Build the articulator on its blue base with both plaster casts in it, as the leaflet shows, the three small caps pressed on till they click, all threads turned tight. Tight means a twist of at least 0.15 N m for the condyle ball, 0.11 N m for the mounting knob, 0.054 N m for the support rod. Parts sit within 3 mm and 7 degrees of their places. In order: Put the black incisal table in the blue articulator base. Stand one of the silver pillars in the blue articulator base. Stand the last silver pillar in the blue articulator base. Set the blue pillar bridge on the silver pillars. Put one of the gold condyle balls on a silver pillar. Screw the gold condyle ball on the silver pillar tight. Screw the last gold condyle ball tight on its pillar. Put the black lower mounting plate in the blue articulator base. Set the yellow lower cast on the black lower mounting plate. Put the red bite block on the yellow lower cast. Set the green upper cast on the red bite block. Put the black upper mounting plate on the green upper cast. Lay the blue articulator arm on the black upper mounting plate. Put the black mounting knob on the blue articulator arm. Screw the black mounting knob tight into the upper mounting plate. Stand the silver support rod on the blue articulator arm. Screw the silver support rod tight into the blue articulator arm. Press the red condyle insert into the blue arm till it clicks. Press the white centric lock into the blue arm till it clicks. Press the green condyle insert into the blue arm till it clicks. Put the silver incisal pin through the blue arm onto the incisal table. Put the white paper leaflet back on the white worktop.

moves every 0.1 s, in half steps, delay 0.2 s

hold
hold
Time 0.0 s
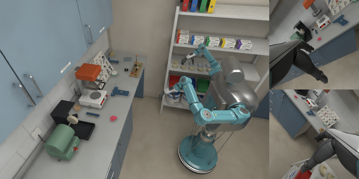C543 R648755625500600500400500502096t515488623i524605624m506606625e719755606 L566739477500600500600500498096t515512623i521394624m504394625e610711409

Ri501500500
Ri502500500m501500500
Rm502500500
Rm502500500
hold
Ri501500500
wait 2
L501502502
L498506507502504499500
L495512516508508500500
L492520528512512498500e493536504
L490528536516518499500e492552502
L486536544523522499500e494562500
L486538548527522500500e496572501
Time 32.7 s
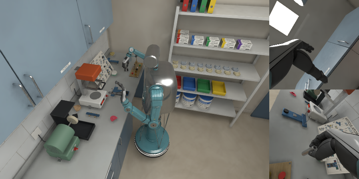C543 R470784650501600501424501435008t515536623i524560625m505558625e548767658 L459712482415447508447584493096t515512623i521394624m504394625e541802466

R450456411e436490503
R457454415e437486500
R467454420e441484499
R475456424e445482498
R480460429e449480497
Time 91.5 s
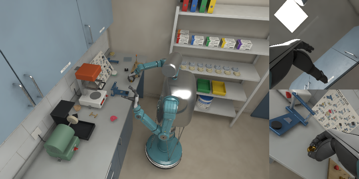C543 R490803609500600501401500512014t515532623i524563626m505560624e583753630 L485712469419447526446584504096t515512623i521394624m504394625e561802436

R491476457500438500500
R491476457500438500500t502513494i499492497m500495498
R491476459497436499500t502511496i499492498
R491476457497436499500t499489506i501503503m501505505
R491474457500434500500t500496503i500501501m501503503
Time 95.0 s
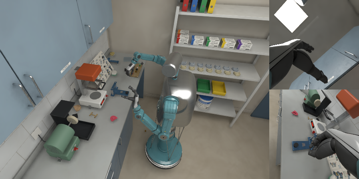C543 R488768594500600500416500446006t515536624i524558625m506558625e571744630 L485712469419447526446584504096t515512623i521394624m504394625e561802436

R500500500t500498500i500502501m500499500
Rt500489502i500514503m499493494
Rt499472503i497531503m499484475
Rt500463501i494539499m499486459
Rt501464496i495532495m501495461
Ri494517495m501501478
Rt500489497
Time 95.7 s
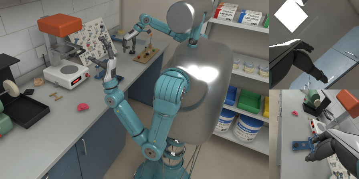C537 R497645556500600500405500468048t515504627i520594627m505541590e586621571 L465589435428447544449584517096t515512623i521394624m504394625e531680385

Rm500501496
hold
hold
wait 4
R501500502500502500500
R502502503499510498500
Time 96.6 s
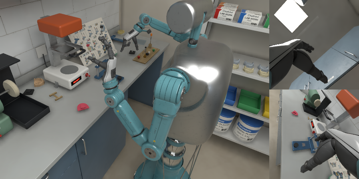C537 R497645556500600500405500468070t515488623i515602625m506544574e586621571 L465589435428447544449584517096t515512623i521394624m504394625e531680385

R507502508495520496500
R510502513492530495500e508512498
R513502518491540496500e511520496
R513504522488550495500e516520495
R516502530489560497500e516518495
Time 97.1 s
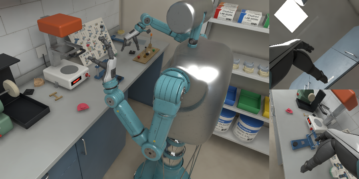C537 R499646559503600494401502489070t515488623i515602625m506544574e588624571 L465589435428447544449584517096t515512623i521394624m504394625e531680385

R519500535488568500500e522520494
R522496541486574504500e524522493
R522492545485578509500e524520493
R524490549487580513500e525520492
R526484552487578517500e525516492
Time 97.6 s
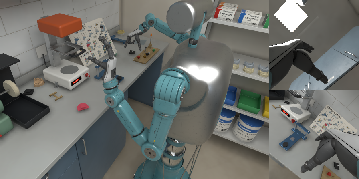C537 R504645568493598482414503551070t515488623i515602625m506544574e594629570 L465589435428447545449584517096t515512623i521394624m504394625e531680385

R529482553489574521500e525514492
R530480550490570522500e524514493
R529480545493564523500e519512493
R526482540493554520500
R524484532497542518500
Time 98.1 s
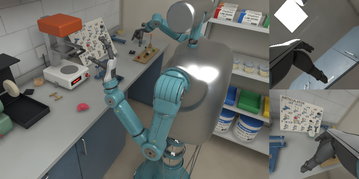C537 R510640582462592486465500594070t515488623i515602625m506544574e601633568 L465589435428447545449584517096t515512623i521394624m504394625e531680385

R518486522498530513500
R510492513500516507500
R503498505499506503500
hold
hold
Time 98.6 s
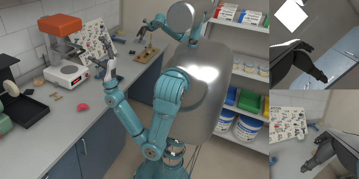C537 R513637588450587494488500599070t515488623i515602625m506544574e603634567 L465589435428447544449584517096t515512623i521394624m504394625e531680385

R500500500500500500500
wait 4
B500499501
B498493506
B495484515
B492474524
B489466531
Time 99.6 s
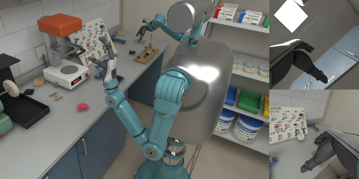C537 R512637589451587493486500599070t515488623i515602625m506544574e603634570 L467590434427447543449584516096t515512623i521394624m504394625e535680386

B487458538
B486451545
B485446550
B483442554
B483438557
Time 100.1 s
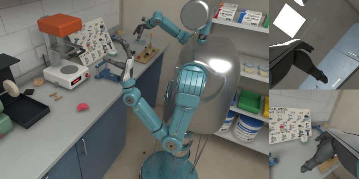C537 R507637597452587485471500596070t515488623i515602625m506544574e599634592 L486589437421447531447584507096t515512623i521394624m504394625e561680400

B483436558
B482437558
R498500501 B483438557
B484440555
B484444552
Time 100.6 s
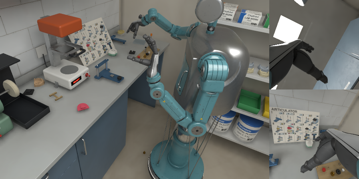C537 R496637606457587475450500587070t515488623i515602625m506544574e587634622 L513589446416447512446584495096t515512623i521394624m504394625e593680426

B485450547
B487456541
B489463534
B491471527
B494480518
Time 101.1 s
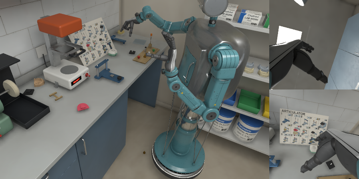C537 R487637611462587468436500577070t515488623i515602625m506544574e573634643 L531589457415447497448584486096t515512623i521394624m504394625e614680451

B497490510
hold
hold
hold
hold
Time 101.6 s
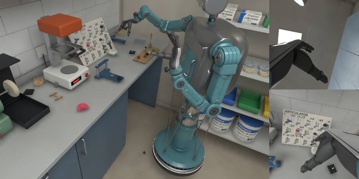C537 R484637611463587466433500574070t515488623i515602625m506544574e570634646 L534589458415447494449584484096t515512623i521394624m504394625e617680456

hold
hold
hold
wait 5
R506506526498510501500t500510501i500494500
R512512556498520504500t500516501i500489500
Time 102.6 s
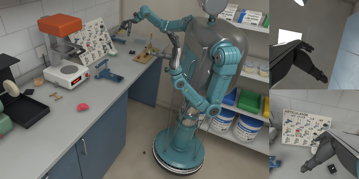C537 R485637612463587466433500574070t515488623i515602625m506544574e570634646 L534589459415447494449584484096t515512623i521394624m504394625e617680456

R517518571496526505500t500515501i500488500
R517518576497530506500t500512500i500489500
R516520579499532505500t500513500i500487500
R516520579499530505500t500508500i500492500
R516520579499530505500t500501500i500499500
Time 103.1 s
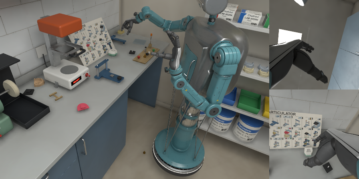C537 R487640628453584473450500586043t515507624i515586625m506544574e581636650 L534589459415447494449584484096t515512623i521394624m504394625e617680456

R516520579499532505500t500503500i500498500
R515520577499532505500t500509499i500489499m500500499
R515518577499530505500t500501500i500498500m500500501e520516495
R516518579500530507500t500503500i500497500m500500501e519514496
R516518579500530507500t500498500i500504500e516514495
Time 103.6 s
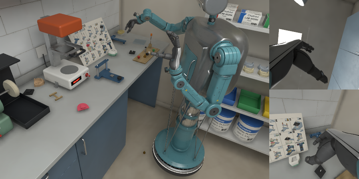C537 R491645650442581486476500597026t515518624i515575625m506544574e588642648 L534589459415447494449584484096t515512623i521394624m504394625e617680456

R515520577501530506500t500499500i500502500e510512494
R514520575501532506500e506510494
R513524573501532506500e500510493
R509530574501530506500e498510492
R504538570501530506500e492510491
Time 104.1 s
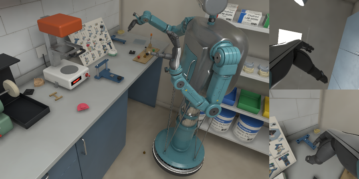C537 R494650672436577503504500600030t515516624i515578625m506544575e591646647 L534589459415447494449584484096t515512623i521394624m504394625e617680456

R502546566502530508500e485512490
R497552562504530507500
R495552559503530505500
R496542549503526505500
R497532534502518503500
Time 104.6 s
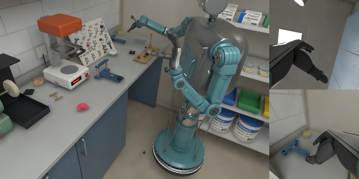C537 R494662691435573522532500595030t515516624i515578625m506544575e586649644 L534589459415447494449584484096t515512623i521394624m504394625e617680456

R499518517501510502500
R499506505
hold
hold
R493516504
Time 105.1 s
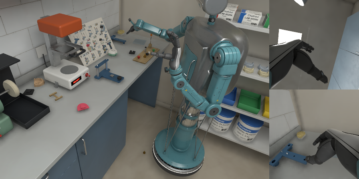C537 R494668698436571530543500590030t515516624i515578625m506544575e583650642 L534589459415447494449584484096t515512623i521394624m504394625e617680456

R486534508
R480548509
R478552510
R478554510e474502487
R478554510e471500487
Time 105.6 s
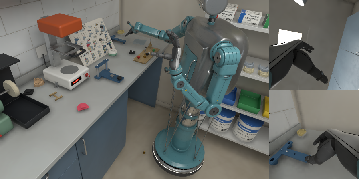C537 R490677700436571530543500591030t515516624i515578625m506544575e579651639 L534589459415447494449584484096t515512623i521394624m504394625e617680456

R477552512e466502483
R477550512e461500481
R480542509
R486530508
R493516504
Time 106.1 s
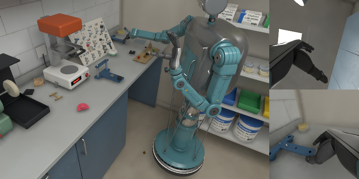C537 R484691703436571530542500591030t515516624i515578625m506544575e569651635 L534589459415447494449584484096t515512623i521394624m504394625e617680456

hold
R500500500
hold
Rt500503500i500497500
Rt500508500i500492500
R500502500500502500500t500512500i500489500
Rt500511500i500489500
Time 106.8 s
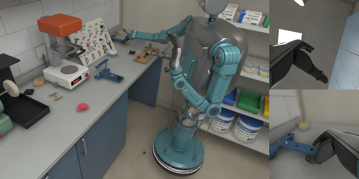C537 R483693703436571530543500591025t515519624i515575625m506544575e567650634 L534589459415447494449584484096t515512623i521394624m504394625e617680456

Rt500501500i500498500m500500499
Rt501509497i501490497m500500497
Rt502519494i503481494
R500498500t502523492i503478492m500500497
R500486500t502526492i503476492m500500497
R500472500m500500497
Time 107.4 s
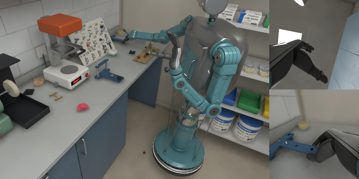C537 R483693703436571530543500590016t515525624i516568625m506544572e567650633 L534589459415447494449584484096t515512623i521394624m504394625e617680456

R500462500t502525492m500500497
R501456502m500500497
R500454500
R500454500m500500497
R500454500
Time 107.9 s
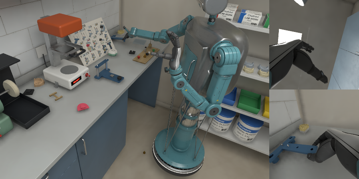C537 R483684704437571530543500590015t515526624i515568625m506544567e569649636 L534589459415447494449584484096t515512623i521394624m504394625e617680456

R500454500
R500456500m500501498
R500460500e504486514
R500474500
R500492500
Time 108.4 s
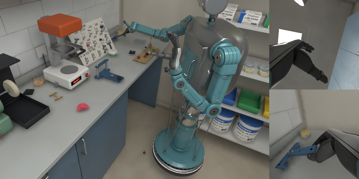C537 R483672703437571530543500590016t514526624i515568625m506544564e570646639 L534589459415447494449584484096t515512623i521394624m504394625e617680456

hold
hold
R500488500
R502474499
R503462498501500502500
R503460498
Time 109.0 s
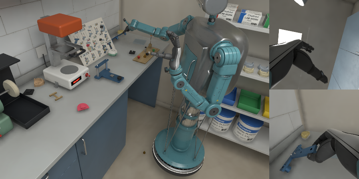C537 R483669703437571530543500590016t514526624i515568625m506545563e570645640 L534589459415447494449584484096t515512623i521394624m504394625e617680456

R503460498
R502460496
R506460494
R508458493
R509460492
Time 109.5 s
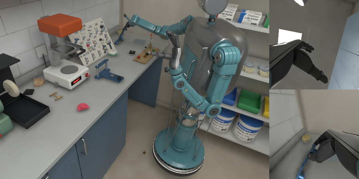C537 R484658703436571531543500590015t514526624i515568625m506545563e570643641 L534589459415447494449584484096t515512623i521394624m504394625e617680456

R510462489
R511464487e509488511
R512462486
R512464486
R511470487
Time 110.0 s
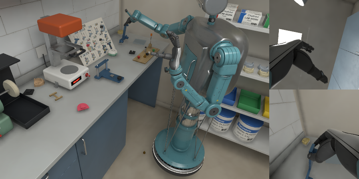C537 R486648700436570531543500590015t514526624i515568625m506545563e572640644 L534589459415447494449584484096t515512623i521394624m504394625e617680456

R505480492
hold
hold
hold
R503496482500494500500
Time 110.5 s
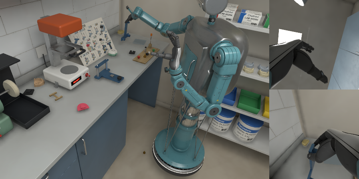C537 R488643698436571531543500590016t514526624i515568625m506545563e573640644 L534589459415447494449584484096t515512623i521394624m504394625e617680456

R505496465500488500500
R505496450500482500500
R505494441500480500500
R505494434500478500500e525516499
R506494431499476498500e525514499
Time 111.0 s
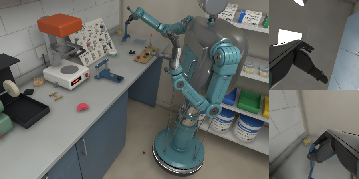C537 R489642690433570524534500594016t514526624i515568625m506545563e577643644 L534589459415447494449584484096t515512623i521394624m504394625e617680456

R505492430499476498500t504524493e522514498
R505492430500476500500e519514496
R502494429500476500500e516514495
R500496430498476501500e511512496
R499496431498476501500
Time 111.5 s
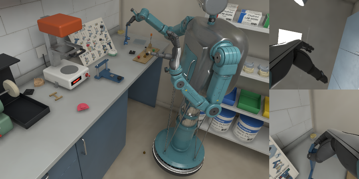C537 R491641670430571510513499599016t515525624i515568625m506545563e583647644 L534589459415447494449584484096t515512623i521394624m504394625e617680456

R494498431499474498500
R492498431499474498500
R489500430500476500500
R487500431500476500500e498502497
R487500431500476500500e495500499
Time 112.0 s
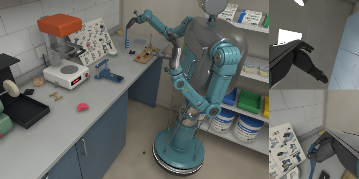C537 R490640650430571493490500599016t515525624i515568625m506545563e584650642 L534589459415447494449584484096t515512623i521394624m504394625e617680456

R487500431498476501500e494502497
R487502431498476501500
R487500431500474500500
R487500431500476500500
R487500431498476501500
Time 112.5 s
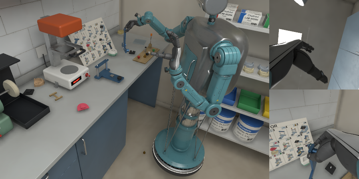C537 R486641631433571478468500595016t515525624i515568625m506545563e581650641 L534589459415447494449584484096t515512623i521394624m504394625e617680456

R487500431500476500500
R485502432500476500500e481498495
R487508431498476501500
R490520436498476501500
R490530441500476500500
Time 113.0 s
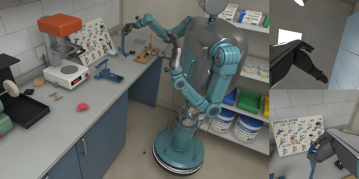C537 R483642611440571464448500585016t515525624i515568625m506545563e576651638 L534589459415447494449584484096t515512623i521394624m504394625e617680457

R494540450500478500500
R496542463500484500500
R498536473500492500500
R500526481500496500500
R501514490
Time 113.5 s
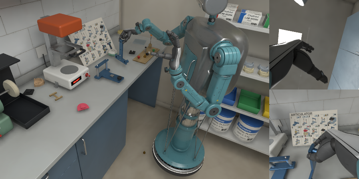C537 R482651597447571453433500574016t515525624i515568625m506545563e578656634 L534589459415447494449584484096t515512623i521394624m504394625e617680456

R501504497
R500500500
hold
R500500500
R500508500
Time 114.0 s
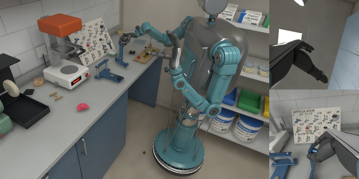C537 R482654595448571452432500574016t515525624i515568625m506545563e578657634 L534589459415447494449584484096t515512623i521394624m504394625e617680456

R501516502
R501520502
R503518501
R508510505t502525492
R512502509e516494511
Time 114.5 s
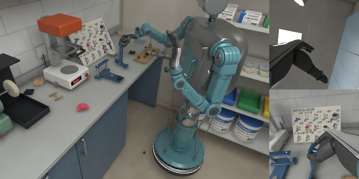C537 R482658596448571453432500574016t515525624i515568625m506545563e581658633 L534589459415447494449584484096t515512623i521394624m504394625e617680456

R515500514e518492515
R515500514e520494514
R515502514e521496511
R514502512e519496509
R510500508
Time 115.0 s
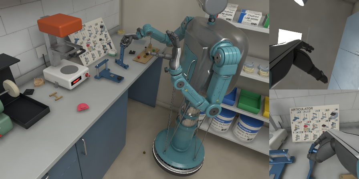C537 R485659599448571452432500574016t514525624i515568625m506545563e586657636 L534589459415447494449584484096t515512623i521394624m504394625e617680456

hold
hold
R504500502
R506500506
hold
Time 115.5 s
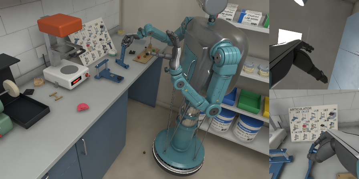C537 R487659600448571452432500574016t514525624i515568625m506545563e587657637 L534589459415447494449584484096t515512623i521394624m504394625e617680456

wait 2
Rt501513497i502487497
Rt499500500i500499500
Rt500499500i500501500
Rt500499500i500501500
Rt500499500i500502500
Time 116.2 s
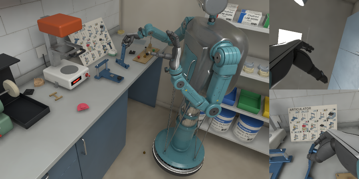C537 R488659601448571453432500574019t514523624i515570625m506545563e588656637 L534589459415447494449584484096t515512623i521394624m504394625e617680456

Rt500498500i500502500
Rt501491500i500508500m500499504
Rt501488500i500511500m500499507
Rt501491500m500499507
Rm500500506
Rm500500504
Rm500500503
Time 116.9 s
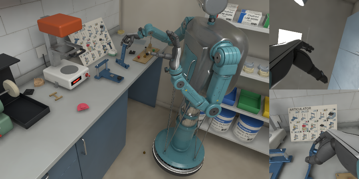C537 R488659601448571453432500574035t515512624i514582625m506543570e588656637 L534589459415447494449584484096t515512623i521394624m504394625e617680456

Ri501500500
hold
hold
hold
hold
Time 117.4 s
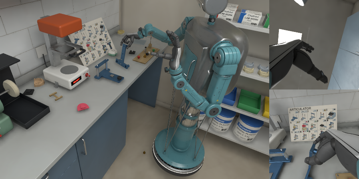C537 R488659601448571453432500574037t515511624i515582625m506543574e588656637 L534589459415447494449584484096t515512623i521394624m504394625e617680456

hold
hold
hold
R509490507
R517478513
R522466517
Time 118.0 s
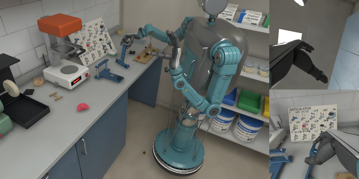C537 R488658601448571452432500574037t515511624i515582625m506543574e588656638 L534589459415447494449584484096t515512623i521394624m504394625e617680456

R519456517
R512452512
R506450506
R503450501e477472516
R500454500e477472516
